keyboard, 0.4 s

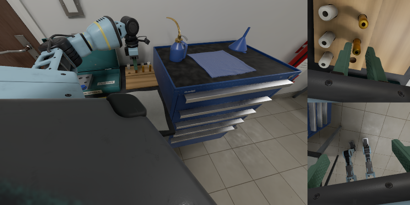R 368 49 40, 1 100 1, 58 0 -81, 110. L -113 335 593, 1 100 0, 18 0 -98, 26. Base. Head 54 49. Camera 395, 0 75 66, 100 0 0

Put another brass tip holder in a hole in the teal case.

L> f5 w1
